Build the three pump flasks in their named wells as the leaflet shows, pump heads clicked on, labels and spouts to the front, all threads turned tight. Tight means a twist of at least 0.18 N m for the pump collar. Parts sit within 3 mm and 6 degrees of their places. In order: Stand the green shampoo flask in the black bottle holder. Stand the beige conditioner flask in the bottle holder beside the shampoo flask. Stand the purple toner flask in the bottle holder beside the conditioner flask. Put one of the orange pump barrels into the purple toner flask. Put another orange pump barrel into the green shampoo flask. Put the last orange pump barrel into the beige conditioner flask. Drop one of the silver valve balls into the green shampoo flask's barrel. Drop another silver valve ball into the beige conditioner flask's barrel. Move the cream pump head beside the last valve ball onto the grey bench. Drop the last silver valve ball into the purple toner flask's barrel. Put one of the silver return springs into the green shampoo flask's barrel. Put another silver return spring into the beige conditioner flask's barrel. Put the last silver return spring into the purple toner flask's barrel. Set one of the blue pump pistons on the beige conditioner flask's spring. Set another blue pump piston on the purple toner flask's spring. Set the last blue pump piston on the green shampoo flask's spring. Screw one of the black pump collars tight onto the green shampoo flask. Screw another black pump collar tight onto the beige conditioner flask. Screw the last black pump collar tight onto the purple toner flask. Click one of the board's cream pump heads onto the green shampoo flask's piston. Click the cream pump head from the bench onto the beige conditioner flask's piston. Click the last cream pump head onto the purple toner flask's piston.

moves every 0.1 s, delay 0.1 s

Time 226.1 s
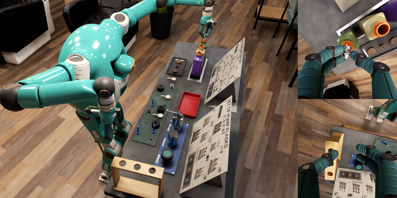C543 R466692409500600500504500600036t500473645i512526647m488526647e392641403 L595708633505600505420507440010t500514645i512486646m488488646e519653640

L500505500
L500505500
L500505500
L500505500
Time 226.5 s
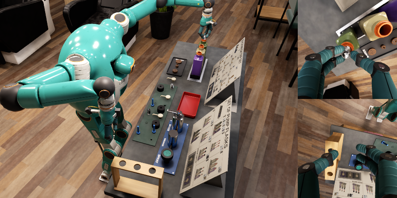C543 R467692409500600500504500600036t500473645i512526647m488526647e392641403 L595710633505600505420507440010t500514645i512486646m488488646e519654640

L500505500
L500504500
L500503500
hold
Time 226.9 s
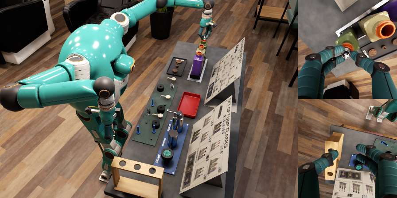C543 R467692409500600500504500600036t500473645i512526647m488526647e392641403 L595712633505600505420507440010t500514645i512486646m488488646e519654641

hold
Lt500497499i500503499m500502500
Lt500499500i500501500m500501500
L500500500t500501500i500499500m500499500
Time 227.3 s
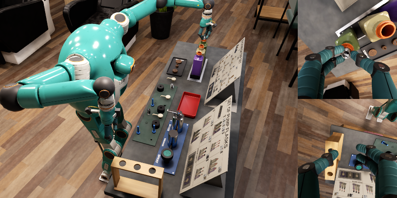C543 R466692409500600500504500600036t500473645i512526647m488526647e392641403 L595712633505600505420507440010t500514645i512486646m488488646e519654641

Lt500502500i500498500m500498500
Lt500503500i500496500m500496500
Lt500504500i500495500m500495500
Lt500506500i500494500m500491500
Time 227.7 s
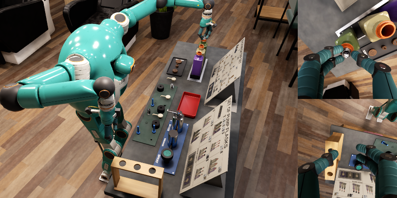C543 R467692409500600500504500600036t500473645i512526647m488526647e392641403 L595712633505600505420507440016t500517645i512483646m488486646e519654641

Li500496500
Lm500496500
Lt500502500
L500498500
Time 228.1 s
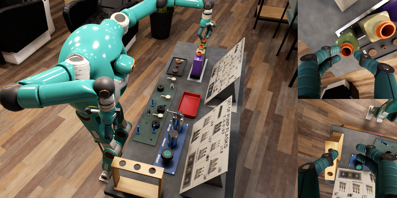C543 R466692409500600500504500600036t500473645i512526647m488526647e392641403 L595712633505600505420507440027t500522645i512478646m488478646e519654641

L499490498
L497482494e498490500
L493482485e496488501
L488486474
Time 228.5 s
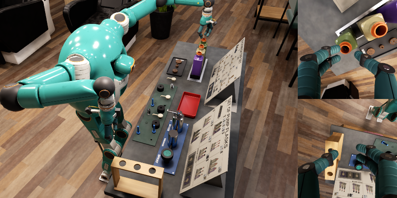C543 R467692409500600500504500600036t500473645i512526647m488526647e392641403 L594706629505600505420507440028t500523645i512478646m488478646e518651641

L482492463
L478497454499501501500
L477499451
L477500451
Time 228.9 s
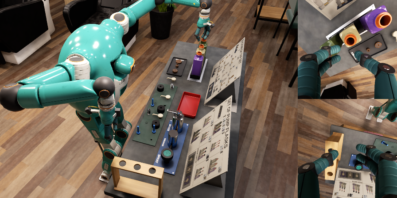C543 R466692409500600500504500600036t500473645i512526647m488526647e392641403 L585704610505600505420507441028t500523645i512478646m488478646e516649642

L477501451499500501500
L476503452
L473510455499501501500
L470517459498501501500e505501495
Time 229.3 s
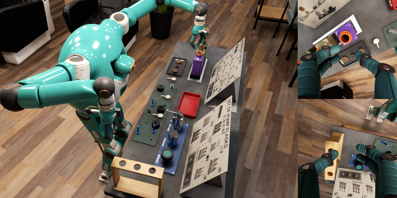C543 R466692409500600500504500600036t500473645i512526647m488526647e392641403 L576705592504600505420506441028t500523645i512478646m488478646e518649640

L468525465
L467530469499501501500
L467532472499501501500
L467533473
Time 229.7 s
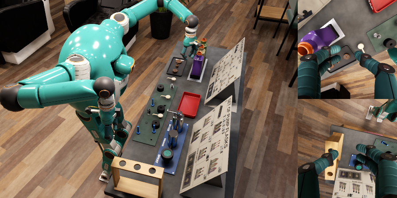C543 R466692409500600500504500600036t500473645i512526647m488526647e392641403 L560718575504600503419505442028t500523645i512478646m488478646e521652637

L467533472499500501500
L467533473499501501500
L469532474
L472529477e512514484
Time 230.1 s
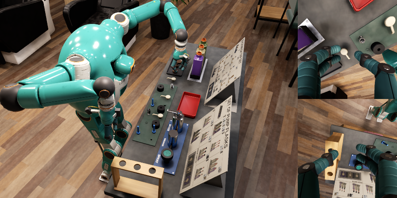C543 R466692409500600500504500600036t500473645i512526647m488526647e392641403 L545733562503600503418504443028t500523645i512478646m488478646e526659632

L480524484499500501500
L488519490
L494511496
L499503499
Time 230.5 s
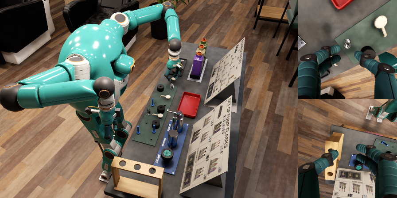C543 R467692409500600500504500600036t500473645i512526647m488526647e392641403 L539741557502600502418503443028t500523645i512478646m488478646e529664628

hold
hold
L500507500
L500515500
L500521501
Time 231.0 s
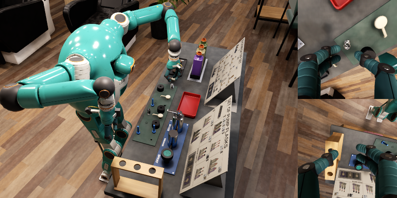C543 R466692409500600500504500600036t500473645i512526647m488526647e392641403 L539743557502600502418503443028t500523645i512478646m488478646e529666628

L500523500
L500519500
L500513500
L500507500
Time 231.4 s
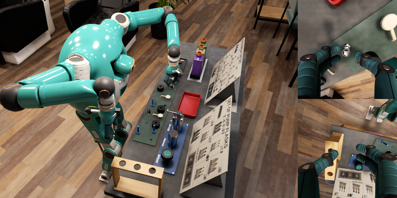C543 R467692409500600500504500600036t500473645i512526647m488526647e392641403 L540752557502600502418503443028t500523645i512478646m488478646e530670627

hold
L500500500
hold
Lt500496500i500504500m500503500
Lt500495500m500504500
L499500501t500495500i500504500
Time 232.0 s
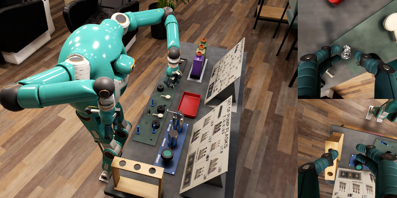C543 R466692409500600500504500600036t500473645i512526647m488526647e392641403 L539753557502600502418503443024t500521645i512480646m488480646e530671627

Lt500495500i500504500m500504500
Lt500495500i500504500m500504500
Lt500495500i500504500m500504500
Lt500495500i500504500m500504500
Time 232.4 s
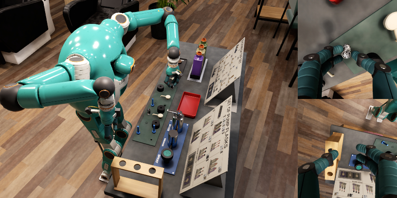C543 R466692409500600500504500600036t500473645i512526647m488526647e392641403 L539753558502600502418503443015t500516645i512484646m488484646e530671627

Lt500501500i500499500m500504500
Lt500501500m500504501
Lm500504500
Lt500498500i500501500m500500499
